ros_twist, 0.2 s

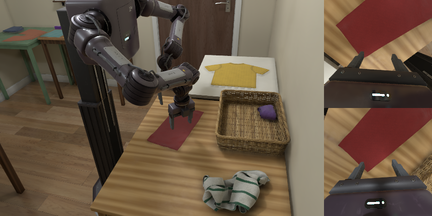R 357 -53 91, -9 10 -99, 74 67 0, 81. L 246 137 92, 9 -10 -99, -74 -67 0, 82. Base. Camera 620 -1000 820, -29 79 -54, 95 30 -8

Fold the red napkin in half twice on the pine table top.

right_twist: {linear: {x: 0.013, y: 0.086, z: -0.022}, angular: {x: 0.00, y: 0.01, z: 0.71}}
right_gripper: {position: 0.081}
left_twist: {linear: {x: -0.014, y: -0.087, z: -0.021}, angular: {x: 0.00, y: 0.00, z: 0.70}}
left_gripper: {position: 0.082}
cmd_vel: {linear: {x: 0.000, y: 0.000}, angular: {z: 0.00}}
